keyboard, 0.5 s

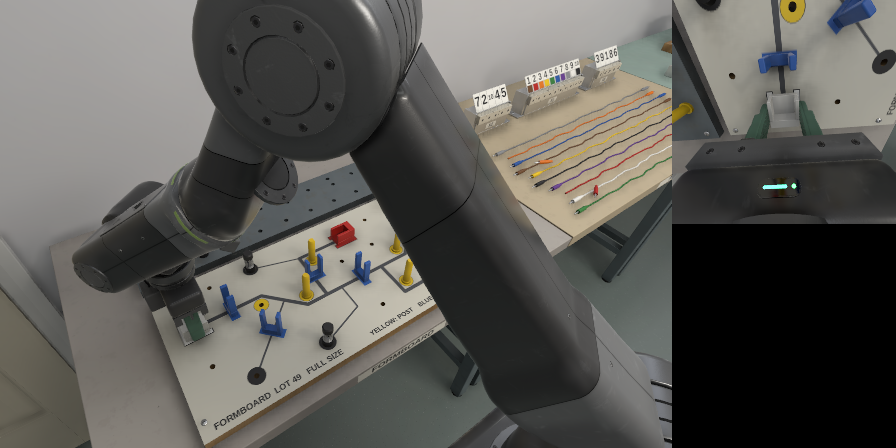R -223 571 370, 0 100 0, 55 0 -83, 39. Base. Camera 591, 1 69 72, 100 -2 0

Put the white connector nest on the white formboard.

> z15
